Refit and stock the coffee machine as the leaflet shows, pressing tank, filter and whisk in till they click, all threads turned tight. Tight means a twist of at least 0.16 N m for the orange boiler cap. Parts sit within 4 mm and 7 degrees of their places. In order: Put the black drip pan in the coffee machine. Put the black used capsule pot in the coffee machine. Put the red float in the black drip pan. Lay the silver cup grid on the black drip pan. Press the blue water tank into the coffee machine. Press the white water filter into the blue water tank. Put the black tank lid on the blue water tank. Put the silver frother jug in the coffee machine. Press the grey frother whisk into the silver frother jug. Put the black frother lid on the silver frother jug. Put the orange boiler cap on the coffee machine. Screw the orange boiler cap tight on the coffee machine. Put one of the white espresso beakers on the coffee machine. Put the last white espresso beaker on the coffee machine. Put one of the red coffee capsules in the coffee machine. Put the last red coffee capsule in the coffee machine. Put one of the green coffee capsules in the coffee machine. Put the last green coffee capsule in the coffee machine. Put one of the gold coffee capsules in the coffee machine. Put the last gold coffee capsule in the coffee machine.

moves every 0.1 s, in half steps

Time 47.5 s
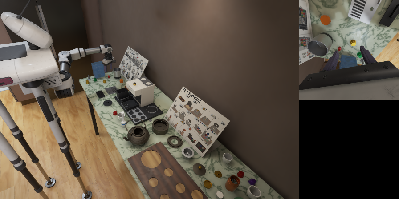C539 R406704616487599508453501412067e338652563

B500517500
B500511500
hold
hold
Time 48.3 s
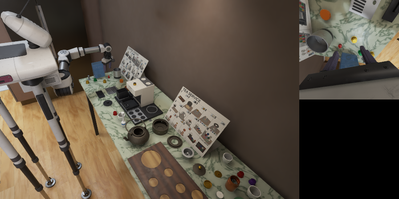C539 R404704619487599508453501412067e335652567

R494514520502520502460
R493518524503536503460
R491518524506550507464
R493516524508562507500
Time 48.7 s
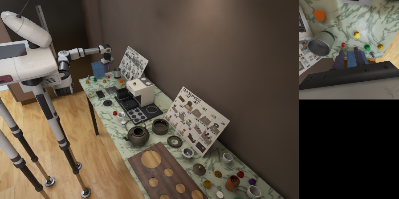C539 R402708624486598515429501430026e334654567

R494516522508568507500
R494516522510570506500
R496514521510570506500
R498514521511570504500
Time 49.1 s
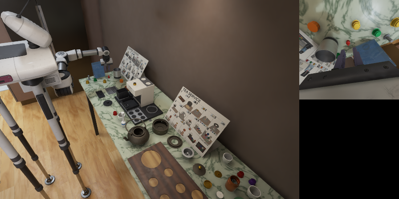C539 R401711629493596527403500474024e329655566

R498514521511566502500
R498516519508558500500
R498518519508548500500
R493528526506534499500
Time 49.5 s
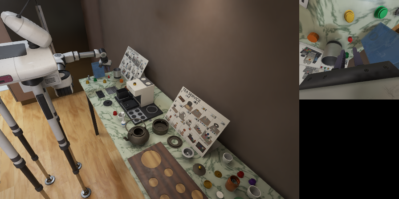C539 R401714632503594534401500510024e323658564

R491538533504522499500
R490546531502512500500
R492542522
R495530513
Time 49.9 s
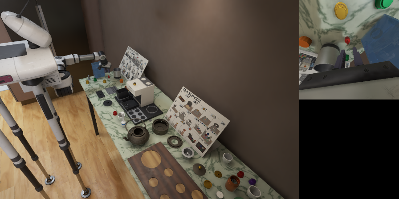C539 R399724639507594534402500521024e323664564

R499518506
hold
hold
R500500498
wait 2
